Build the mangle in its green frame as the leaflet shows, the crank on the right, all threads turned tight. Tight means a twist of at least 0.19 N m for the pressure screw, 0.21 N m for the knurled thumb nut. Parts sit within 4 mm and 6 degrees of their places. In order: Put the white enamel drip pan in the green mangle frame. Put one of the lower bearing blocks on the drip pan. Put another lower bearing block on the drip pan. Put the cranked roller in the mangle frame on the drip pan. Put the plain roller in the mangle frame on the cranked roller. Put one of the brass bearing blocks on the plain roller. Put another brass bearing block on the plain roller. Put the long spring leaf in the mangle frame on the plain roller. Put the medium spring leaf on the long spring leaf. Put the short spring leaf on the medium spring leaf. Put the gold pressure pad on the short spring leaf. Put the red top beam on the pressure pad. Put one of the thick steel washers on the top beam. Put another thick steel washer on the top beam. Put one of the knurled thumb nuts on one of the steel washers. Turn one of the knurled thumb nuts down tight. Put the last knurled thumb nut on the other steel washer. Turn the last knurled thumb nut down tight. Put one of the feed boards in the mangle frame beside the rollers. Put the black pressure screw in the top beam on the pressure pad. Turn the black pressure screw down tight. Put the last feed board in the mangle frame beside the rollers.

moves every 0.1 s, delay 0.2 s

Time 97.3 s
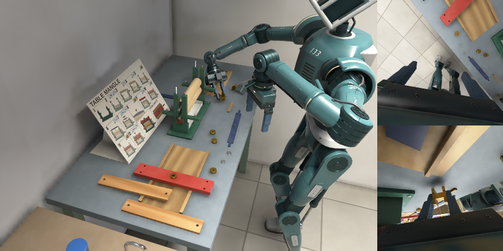C537 R541730614526573437592501539030e597661660 L557663474499600500474499596110e599623414

R500504501
hold
hold
hold
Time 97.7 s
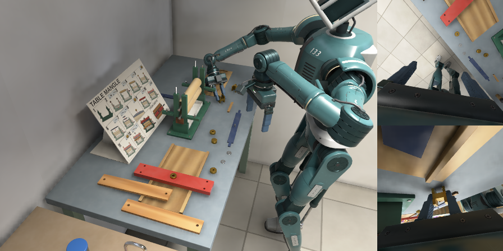C537 R541731614526574437592501539030e596662659 L557663474499600500474499596110e599623414

R500500500500500500500
hold
hold
hold
R500500500500500500515
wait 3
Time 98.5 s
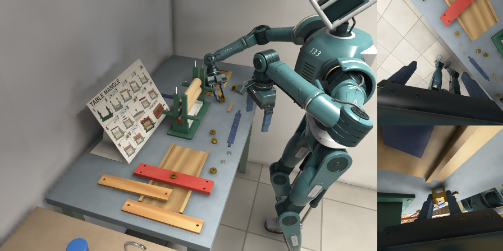C537 R541732614526574437592502539035e596662659 L557663474499600500474499596110e599623414

R499499501
R498495504
R498487507501500500515
R497476509502500501500
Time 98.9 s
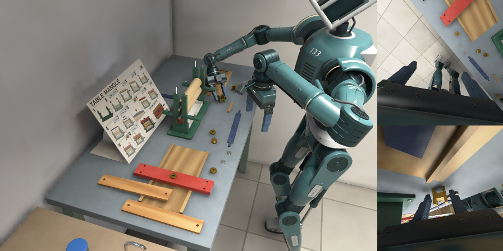C537 R541731614526574437592501539045e596662659 L557663474499600500474499596110e599623414

R497474507506500503500
R499485504516500507500
R500497501524500510500
R500501499527499512500
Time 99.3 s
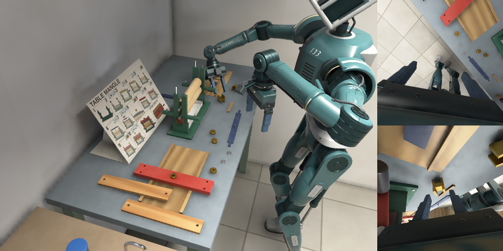C537 R540722617523579443592502539045e598658662 L557663474499600500474499596110e599623414

R500500499528499513500
R500499500528500513500
R500499500527500512500
R500499499527499512500
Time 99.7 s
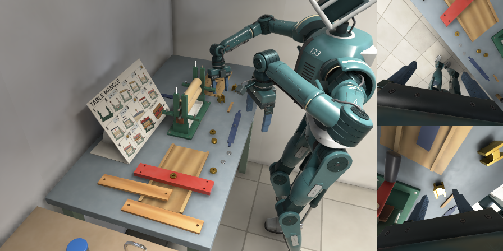C537 R540722617506598480592502540060e600651665 L557663474499600500474500596110e599623414

R500497499528499513500
R500496499528500513500
R499495499527500513500
R499495500527499513500e473503477
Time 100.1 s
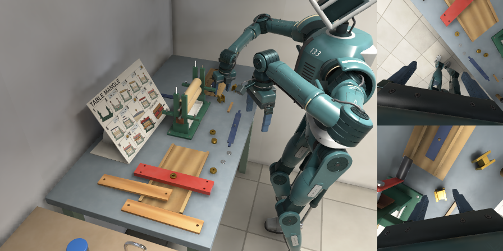C537 R540721616488597521591503541060e595649662 L557663474499600500474500596110e599623414

R500497500526499512500
R500503499522500510500
R501510498516500507500
R501515499508500504500
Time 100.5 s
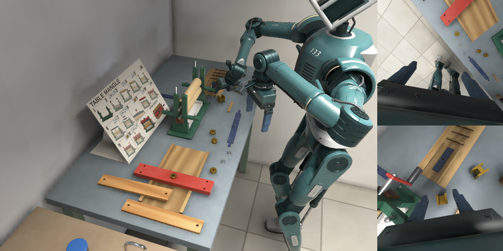C537 R540720616471578555590503543060e584651653 L557663474499600500474500596110e599624414

R500514500502500501500
R500508500
hold
hold
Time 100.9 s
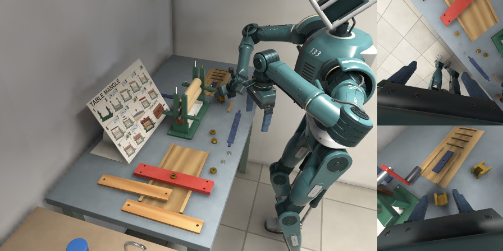C537 R540725616468570564591503542060e580656646 L557663474499600500474500596110e599623414

R500500500
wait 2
R500509500499501500482
R500518500499501501500
R500517499
R500511500
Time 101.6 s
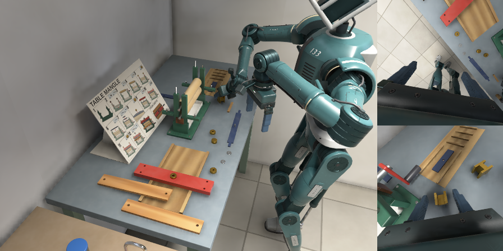C537 R540727616468571563591503542060e580657646 L557663474499600500474499596110e599624414

R500505500
R500502500
hold
R500500500500500500476
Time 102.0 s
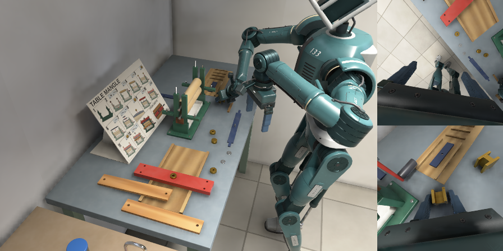C537 R540732616468571563591504542042e580660645 L557663474499600500474499596110e599624414

hold
hold
hold
hold
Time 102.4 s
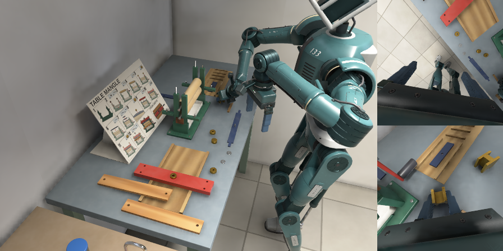C537 R540732616468571563591504542030e580660645 L557663474499600500474499596110e599624414

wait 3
R500494500
R501486501
R501472501e500483507
R501463502498500499500
